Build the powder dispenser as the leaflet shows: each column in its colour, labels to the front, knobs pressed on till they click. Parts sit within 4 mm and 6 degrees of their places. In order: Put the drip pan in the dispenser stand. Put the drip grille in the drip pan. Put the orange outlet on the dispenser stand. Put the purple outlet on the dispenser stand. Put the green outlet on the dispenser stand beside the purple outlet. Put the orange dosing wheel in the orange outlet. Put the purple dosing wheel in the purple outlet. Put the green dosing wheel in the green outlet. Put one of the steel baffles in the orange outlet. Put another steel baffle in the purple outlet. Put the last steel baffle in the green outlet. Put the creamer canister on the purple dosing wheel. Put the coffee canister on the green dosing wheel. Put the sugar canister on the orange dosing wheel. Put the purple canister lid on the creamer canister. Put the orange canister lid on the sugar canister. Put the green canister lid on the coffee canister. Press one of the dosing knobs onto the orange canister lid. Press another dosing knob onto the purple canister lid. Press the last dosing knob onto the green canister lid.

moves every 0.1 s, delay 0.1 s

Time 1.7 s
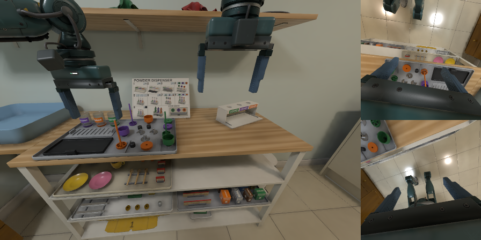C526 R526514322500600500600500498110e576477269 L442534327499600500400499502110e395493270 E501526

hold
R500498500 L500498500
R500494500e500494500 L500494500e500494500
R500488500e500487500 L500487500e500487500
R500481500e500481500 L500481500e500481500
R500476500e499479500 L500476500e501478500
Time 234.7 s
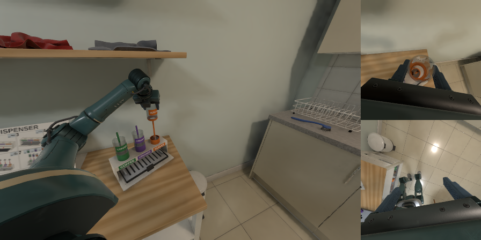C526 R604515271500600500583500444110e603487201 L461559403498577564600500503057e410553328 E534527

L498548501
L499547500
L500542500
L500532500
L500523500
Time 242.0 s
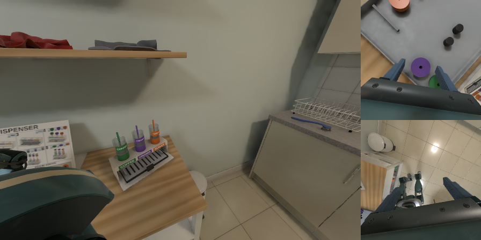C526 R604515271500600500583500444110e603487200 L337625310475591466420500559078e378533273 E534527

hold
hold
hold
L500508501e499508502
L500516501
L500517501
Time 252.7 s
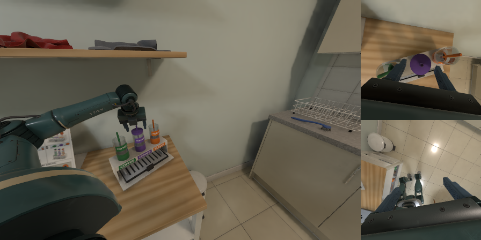C526 R604515271500600500583500444110e603487201 L443577383489591541596499528072e394543313 E534527

hold
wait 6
L500501500
hold
hold
hold
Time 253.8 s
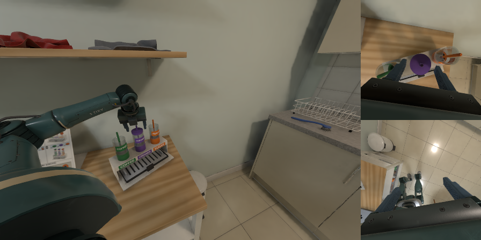C526 R604515271500600500583500444110e603487201 L444577383489591541596499528072e394543313 E534527

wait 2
L502499485500499501500
L503498469
L498497456500498500500
L490498452499497500500
L481501455499497500500
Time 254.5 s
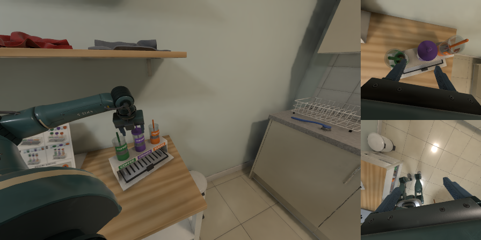C526 R604515271500600500583500444110e603487201 L443577370487590541595500530072e390536307 E534527

L474504462500497500500
L469511469500497500500
L467518475
L462525478499498500500
L457529479500497500500e497488457
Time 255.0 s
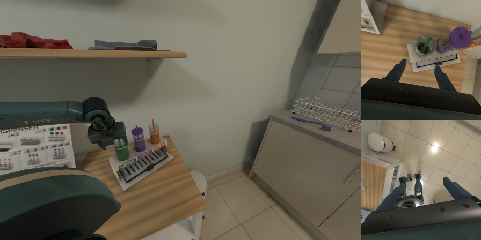C526 R604515271500600500583500444110e603487201 L429582353485591540594500534072e383518282 E534527

L455531481500497500500
L454532484500497500500
L452532486500497500500
L452532488500497500500
L452530489
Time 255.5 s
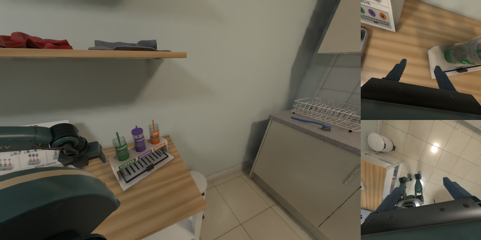C526 R604515271500600500583500444110e603487200 L405599344483590539592500539072e383514264 E534527

L452529491500498500500
L456527493500497501500
L462526494500497501500
L472521496
L479514497500499500500
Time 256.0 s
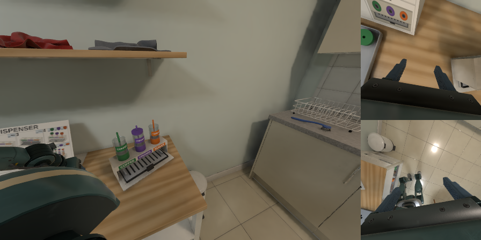C526 R604515271500600500583500444110e603487200 L382613339482590538590500543072e383515261 E534527

L489507499
hold
hold
hold
B500500504
B500500515
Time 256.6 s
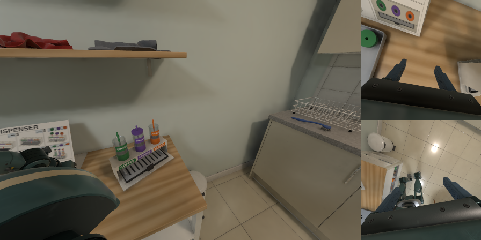C526 R604515271500600500583500444110e603487201 L378616339481590538590500543072e382517261 E534527

B500500530
B499500546
B499500559
B499499568
B500499572
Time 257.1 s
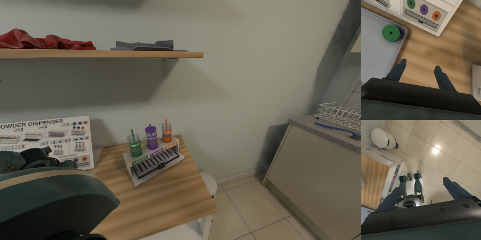C526 R604515271500600500583500444110e603487201 L378616339481590538590500543072e382517261 E534527

B500499572
B500500569
L500500500 B499500561
B500500549
B500500534
